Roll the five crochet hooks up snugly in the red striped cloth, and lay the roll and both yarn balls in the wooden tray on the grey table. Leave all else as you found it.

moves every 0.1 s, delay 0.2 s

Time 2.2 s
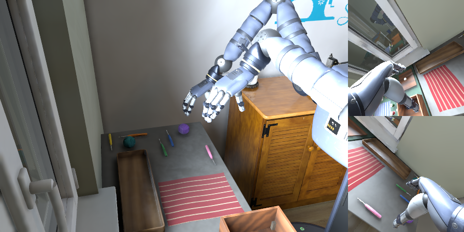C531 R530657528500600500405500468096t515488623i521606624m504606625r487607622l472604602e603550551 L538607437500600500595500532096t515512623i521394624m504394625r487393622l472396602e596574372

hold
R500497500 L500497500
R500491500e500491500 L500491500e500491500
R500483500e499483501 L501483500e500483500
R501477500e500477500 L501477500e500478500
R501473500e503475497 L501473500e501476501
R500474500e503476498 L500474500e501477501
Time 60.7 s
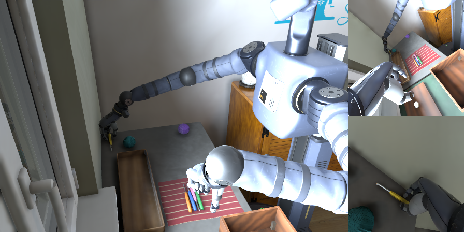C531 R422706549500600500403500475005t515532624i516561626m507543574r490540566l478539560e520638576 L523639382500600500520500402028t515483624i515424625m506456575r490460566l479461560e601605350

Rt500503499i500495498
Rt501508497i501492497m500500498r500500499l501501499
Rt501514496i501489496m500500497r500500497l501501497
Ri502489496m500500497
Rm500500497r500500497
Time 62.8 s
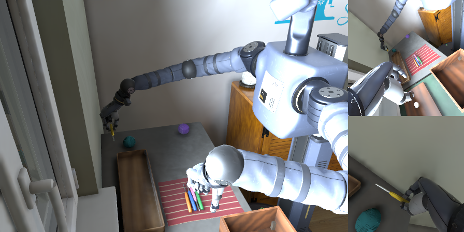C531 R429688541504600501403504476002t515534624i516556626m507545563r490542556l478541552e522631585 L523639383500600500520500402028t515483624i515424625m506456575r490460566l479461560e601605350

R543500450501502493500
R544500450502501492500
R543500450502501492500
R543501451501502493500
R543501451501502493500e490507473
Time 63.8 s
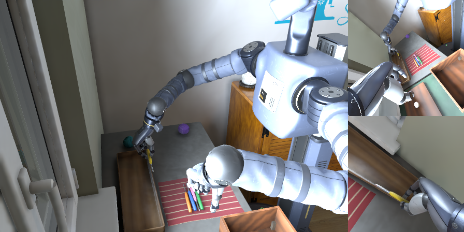C531 R477688488528596506406529482002t515534624i516556626m507545563r490542556l478541552e515638566 L523639382500600500520500402028t515483624i515424625m506456575r490460566l479461560e601605350

R542502452501502493500e498508455
R539504455501502493500
R531513465501501495500
R521523476501500497500
R511526488
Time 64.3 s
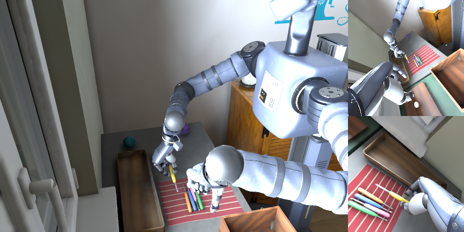C531 R500689462540591508410541486002t515534624i516556626m507545563r490542556l478541552e514643542 L523639382500600500520500402028t515483624i515424625m506456575r490460566l479461560e601605350

R504525496500500499500
R501523500
R500520501
R500511501
hold
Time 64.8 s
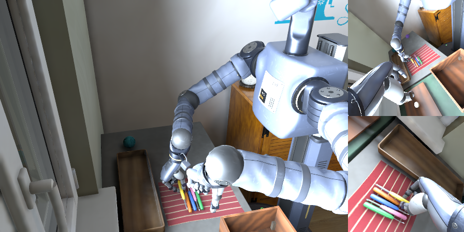C531 R506702456543590509411544487002t515534624i516556626m507545563r490542556l478541551e518649535 L523639382500600500520500402028t515483624i515424625m506456575r490460566l479461560e601605350

hold
R500499500t502509497i502492497r500501499
Rt500503499i500497499r500501500
R500498500t500499500i500501500r500499500
R500498500t500498500i499502500r500499500
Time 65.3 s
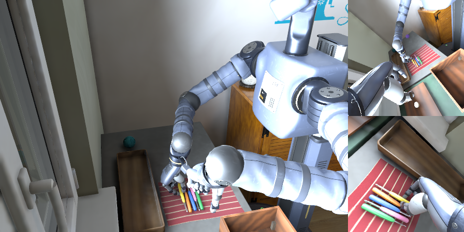C531 R506705456543590509411544487002t515533624i516557626m507545563r490542556l478541551e519650535 L523639382500600500520500402028t515483624i515424625m506456575r490460566l479461560e601605350

Rt500497500i500503500
Rt500496500i499504500
Ri499504500m500500501r500500501
Rt501500500i499504500m500500502r500499504l501499504
Rt500501500m500499507l500499503
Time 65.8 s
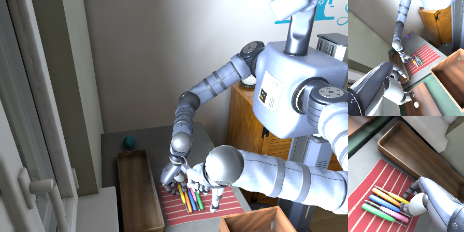C531 R506704456543590509411544487008t515529624i515561626m507545563r490542556l478541551e519650535 L523639382500600500520500402028t515483624i515424625m506456575r490460566l479461560e601605350

R500497500t500499500i500504499m500499505r500499507l501497504 L500502502
R499485501499497501500t500490500i500511499m500497505l500499504 L495511510
R497473502498492501500t500487500i500513500m499499504r500500504l501499504 L489522520
R494476503496484502500r500500502 L485532528
R492486504494478504500t500495500m499501504r500500502l500500502e492488517 L482538533
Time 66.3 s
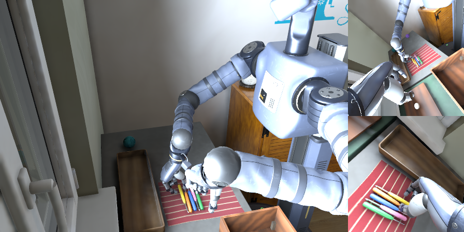C531 R506700456542590510411543483016t515525624i515569625m507543570r490540564l479539557e518649536 L522642385500600500520500402028t515483624i515424625m506456575r490460566l479461560e600605350

R491495505493474504500l500500501 L480543537
R491499505492472504500m500501502 L479545539500500500500
R491500505492471504500 L478546540e470517511
R491500506492472505500 L478546540
R491500506492472505500 L478545539
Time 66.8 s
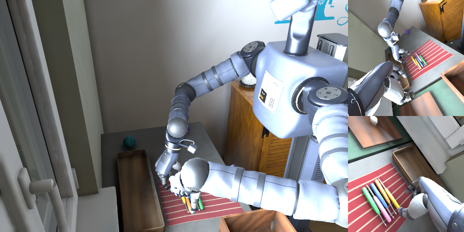C531 R501695458530594515426533441028t515517624i515577626m506543574r490540566l479539559e515644545 L511664404501600500520500402028t515483624i515424625m506456575r490460566l479461560e588613353

R491501506492471504500 L479544538
R490501506492471504500 L481540534499500501500
R490501507492472505500 L484535530
R491500507492472505500 L487528524e480513517
R491500507493473504500 L490522519e484509514
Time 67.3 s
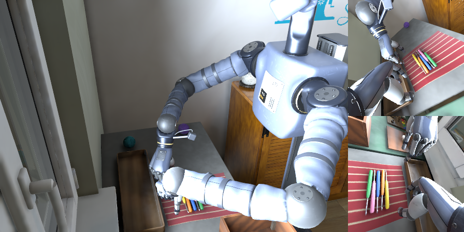C531 R495695461514598513466517408028t515517624i515577626m506543574r490540566l479539559e515642555 L500688424501600499520499402028t515483624i515424625m506456575r490460566l479461560e571624363

R491501505493475504500 L494512511
R492501505494478504500
R494500504495482503500
R496500503496486502500
R498501502498491501500
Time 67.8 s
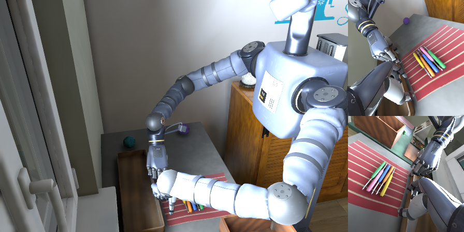C531 R490695464502600504510503401028t515517624i515577626m506543574r490540566l479539559e515641559 L497696431500600499520499402028t515483624i515424625m506456575r490460566l479461560e564629369

hold
R500500500
hold
R500502500 L500502500
R501513500 L501513499
R502525500 L502525498
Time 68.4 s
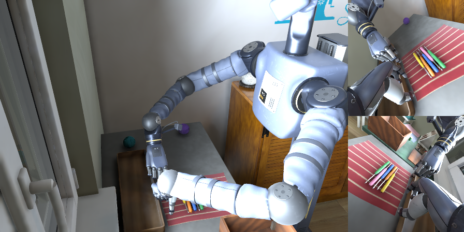C531 R489696465500600501521501402028t515517624i515577626m506543574r490540566l479539559e515642558 L497695431500600499520499402028t515483624i515424625m506456575r490460566l479461560e564629368

R501527500e504508496 L502527498
R500521499 L501521499
R500511500 L501511500
R501503500 L501503500500500500500
hold
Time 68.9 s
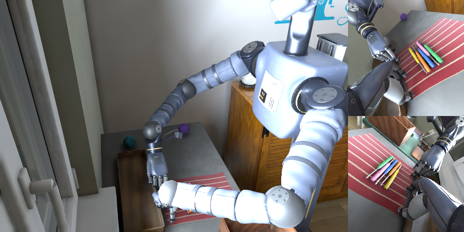C531 R490706464501600501520501402028t515517624i515577626m506543574r490540566l479539559e517645556 L497706430500600499520499402028t515483624i515424625m506456575r490460566l479461560e565634371

hold
R500503500t500504500i500495500 L500502501t500495500i500504500
R501504498t500505500 L500503502t500494500
R501504498t500505500i500494500 L499503503i500504500
R500504498t500505500i500494500 L499503503t500495500i500504500
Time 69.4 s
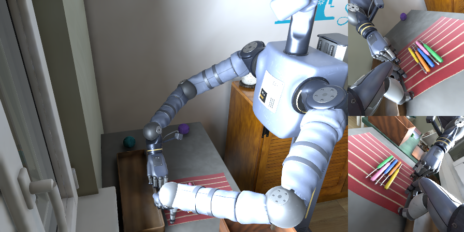C531 R490706464500600500520500402026t515518624i515575626m506543574r490540566l479539559e517645556 L497706431500600500520500402025t515481624i515425625m506456575r490460566l479461560e565634371

R500504498t500505500i500494500 L500503503i500504500
R501504498i500494500 L500503503t500495500i500504500
R501504499t500505500i500494500 L500503503t500495500
R500504499t500505500i500494500 L500503503t500495500i500504501
R500504498t500505500i501494500 L500503503t500494500
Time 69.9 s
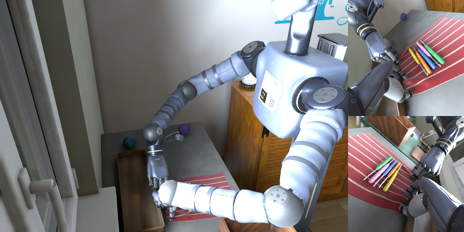C531 R490706462500600500520500402017t515524625i515568626m506543574r490540566l479539559e517646555 L497706432500600499520499402018t515476625i515431625m506456574r490460566l479461560e564634372

R500504498t500505500i501493500 L500503503t500494499i500504500
R500504499t500505500i501493500 L500503503t500495500i501505500
R501504499t500505500i501493500 L500503503t500495500i501505500
R501504499t500505500i501493500 L500503503
R501504499t500505499i501492499 L500503503t500495500i500504500
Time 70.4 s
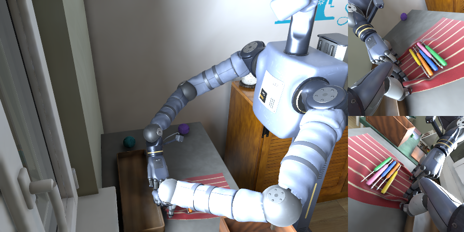C531 R490706460500600500520500402006t515531625i516560626m506544574r490540566l479539559e517646553 L497706434500600499520499402007t515469624i515438625m506456575r490460566l479461560e563634372

R501504499501500500500t500506500i501492499 L500503503t500494499i500505500
R501504499t500505500i501492498 L500503503t500493499
Rt500504500 Lt500493499i501505500
Rt500506500i501494499 Li501505500
R500504501t500504499i501496499 Lt500496500
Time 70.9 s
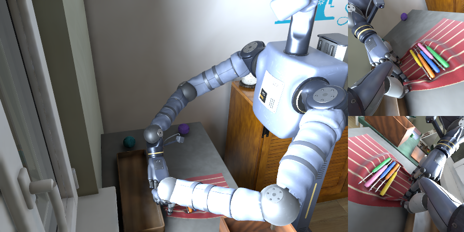C531 R491706459500600500520500402000t515537625i516552626m506544574r490540566l479539559e516646552 L496706435500600499520499402000t515463624i516445625m506456575r490460566l479461560e562635373

Rt501511496i502488496m500500498r500500498l500500499 Lt500496500i501505499
Rt502519493i504480492m500500497r500500497l501500497 Lt500495500i501506498
Rt502521492i504478491m500500497 Li500503499
Rm500500497r500500497 Lt501490497i502510497m500500499r500500499l500500499
Rm500500497r500500497l501500497 Lt502483493i503517493m500500497r500500497l501500497
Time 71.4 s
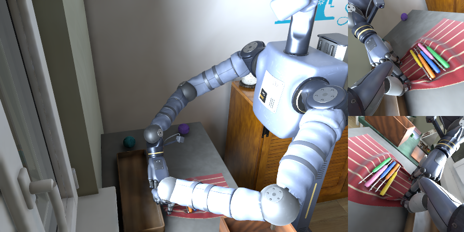C531 R491706459500600501520501402000t515538625i516552626m506544572r490540564l479539558e516646552 L496706436500600499520499402000t515461625i517446626m506456575r490460566l479461560e562635373

Rm500500497 Lt503479491i504523491
Rm500500497r500500497 Lm500500497r500500497
Rm500500497r500500497l500500498 Lm500500497r500500497l501500497
Rm500500497 Lm500500497
Rm500500497r499501497l500501498 L500503499m500500497r500500497
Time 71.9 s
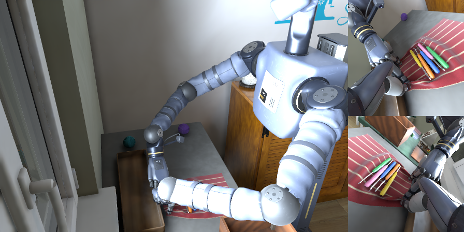C531 R491706459500600501520501402000t515538625i517552626m506544568r491540560l480539554e516646552 L496706436500600499520499402000t514461625i517448626m506456571r490460563l479461557e562635373

R500503501m500500497 L500502499m500500497r500500497l500500498
R500499502m500501498l500501499 L501498498m500500497l500500498
R501494503m500501498r500501499l500501499 L501493497m500500497r500499497l500499498
R502487504 L503487498m500500497
R503484505r500502499l500501499 L505484498m500500497r499499498l500499499
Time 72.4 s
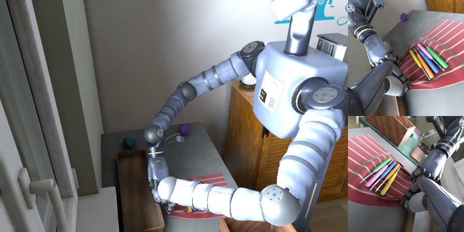C531 R491706459500600501520501402000t515538625i517552626m506544564r490541557l479540552e516646552 L497706435500600499520499402000t514461625i516448626m506456566r491460559l479461553e563635373

R503486504 L505486498m500499498r499499499l500499499e503490493
R503491503l500501500 L504490498
R501496503 Lr500499499l500499499
R500499502 Lr500498499
L500500498
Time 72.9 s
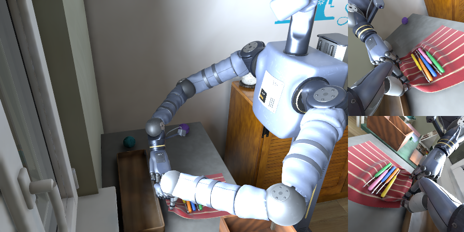C531 R493699461500600501520501402000t515538625i517552626m506545563r490543556l478542551e516644556 L499699435500600499520499402000t514461625i516447626m506455563r490459557l479459551e564631370

hold
hold
hold
hold
hold
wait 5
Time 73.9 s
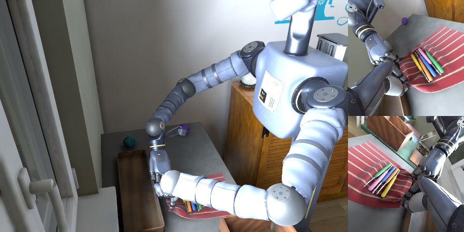C531 R493699461500600501520500402000t515538625i517552626m506545563r490543556l478542551e516643556 L499699435500600499520499402000t514461625i516447626m506455563r490457556l478459551e564631369

hold
hold
hold
hold
hold
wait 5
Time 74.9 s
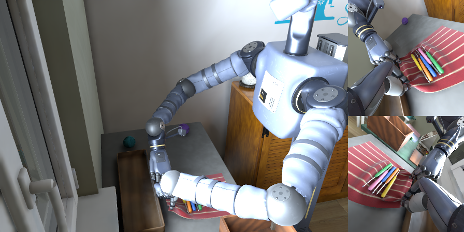C531 R493699461500600501520501402000t515538625i517552626m506545563r490543556l478542551e516643556 L499699435500600499520499402000t514461625i516447626m506455563r490457556l478459551e564631369

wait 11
R507491503499500506500 L507492500498500506500
R515482505498500512500 L515484501497500512500
R521477506498500513500 L521478503497500512500
R524477506498500511500 L524477504498500510500
R526481507498501509500 L526481504498500509500
